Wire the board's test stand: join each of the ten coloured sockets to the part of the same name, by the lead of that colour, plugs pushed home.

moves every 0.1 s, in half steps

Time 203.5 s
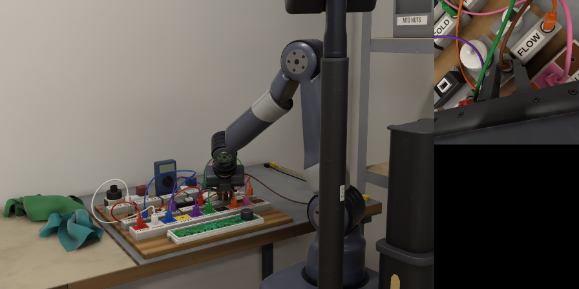C512 R503625623501582557600500498023e552517554

hold
R501484490
R501464479
R501434476496494496500
R504410479493488490500
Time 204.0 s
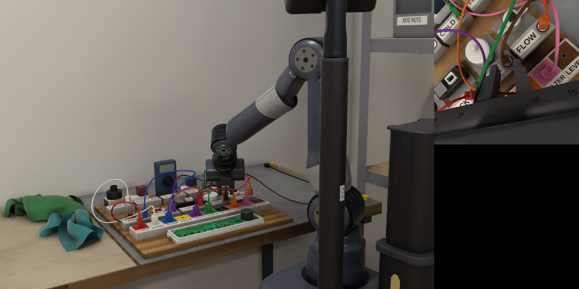C512 R503618619501582557600499500023e558516549

R514400489489482486500
R528404497486478480511
R557426503484476476500
R582452506483474475500
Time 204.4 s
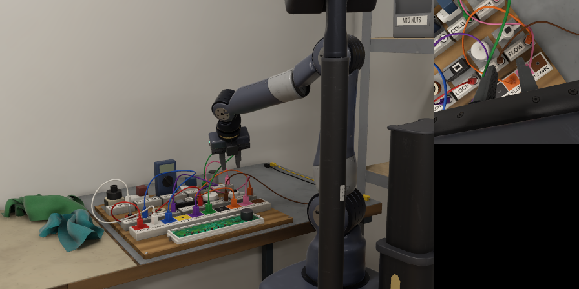C512 R509598618505587549598486516034e569515541

R600472507482472473500
R603486507482470473500
R606494510482468470500
R609498510480468469500
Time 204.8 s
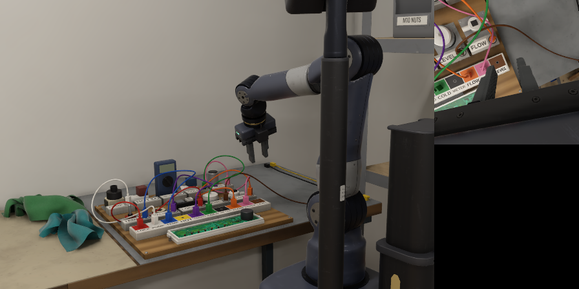C512 R531594620512591539587472540034e575516534

R609500510479466467500
R609500510480466466500
R609502510480466466500
R609504510480466466500
